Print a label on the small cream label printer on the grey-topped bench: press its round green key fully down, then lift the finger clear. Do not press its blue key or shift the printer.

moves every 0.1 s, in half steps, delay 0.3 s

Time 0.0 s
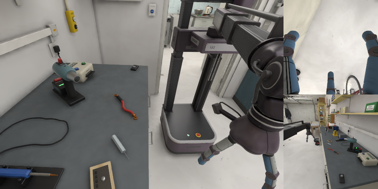C537 R564589294500600500600500504142t500418647i571541647m429541647e572527318

hold
Rt500508503i497498502m503498502
Rt500537510i482492507m517490507
Rt500569507i462482510m536479510
Rt500592489i451476507m547472507
Rt500580476i455477502m543474502
Rt500547478i472486499m527484499
Ri494497500m505497500
Rt500505496i498499499m502499499
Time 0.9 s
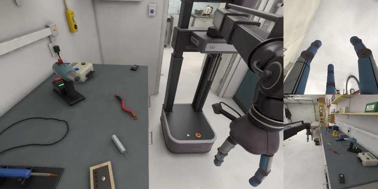C537 R564589294500600500600500504038t500498651i533523657m465520657e572527318

Rt500494504i497496492m505497492
Rt500483510i495493474m507496473
Rt500473514i501496458m503499459
Rt500476510i506500462m496503464
Rt500481508m495505475
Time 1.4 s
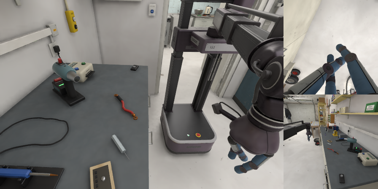C537 R564589294500600500600500504023t500527636i512511652m486507652e572527318

Rt500492502
Rt500497500i502502496m498502495
Rm499501498
R490500512495500503500
R475500528488502505500
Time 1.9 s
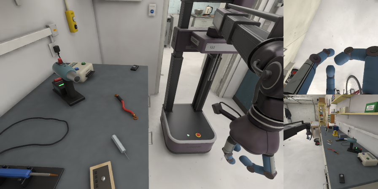C537 R564589294500600500600500504009t500502646i516508610m484509609e572527318

R451498552479502508500
R433494572473502513500
R418490588470504516500
R411486597469504520500
R406482600471504521500
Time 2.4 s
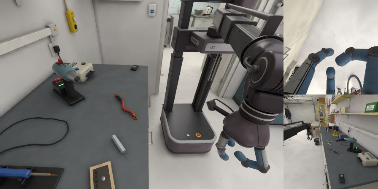C537 R559589299497600492600503503010t500500647i517510608m484509608e568527331

R406480600474504524500
R406478600479504523500
R407478598481506523500
R407478598485506523500
R407478598489506524500
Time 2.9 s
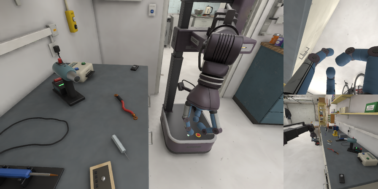C537 R538585320482594471598518498010t500500647i517510608m484509608e560527363

R407478598493506525500
R407478598495506524500
R407480598498506522500
R407480598500506523500
R407482596502508521500
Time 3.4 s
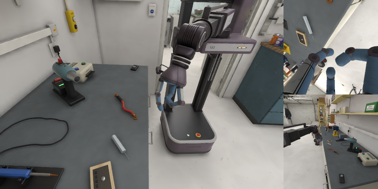C537 R517580341465586463593535491010t500500647i517510608m484509608e552527386

R407482596503508520500
R405484595505508518500
R405486597507508519500
R405486597509508517500
R405488595512508516500
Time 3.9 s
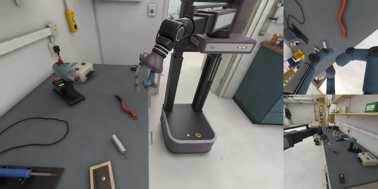C537 R496576362450579465586549487010t500500647i517510608m484509608e543527404

R405488595512508516500
R405488595513508514500
R405490597515508513500
R405492597516508511500
R403492596516508511500
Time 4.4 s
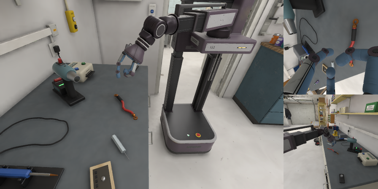C537 R474573384439574474579560486010t500500647i517510608m484509608e530527417

R403492595514510508500
R403492596514510508500
R403494595515508506500
R405496597515508505500
R405496597515508505500
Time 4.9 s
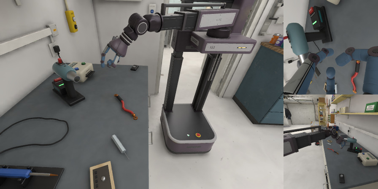C537 R453571405432572485573567489010t500500647i517510608m484509608e515527428

R405496597513508504500
R403496596513508504500
R406498591512508501500
R414498585512508501500
R429498571508506500500
